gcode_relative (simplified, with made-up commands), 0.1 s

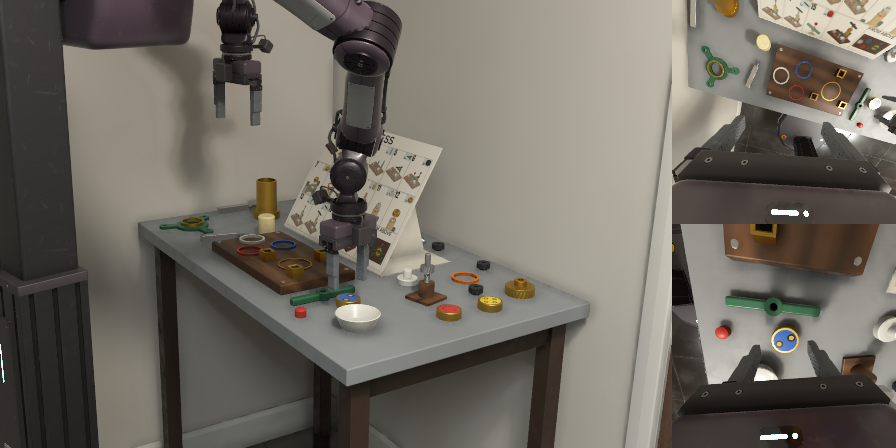R 453 -137 56, 0 0 -100, 100 0 0, 66. L 483 236 318, 0 0 -100, 0 -100 0, 110. Base. Camera -650 -1222 630, 67 68 -29, 72 -70 2

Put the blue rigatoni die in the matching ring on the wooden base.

T1 G91 G1 X1.1 Y-0.9 Z-8.8
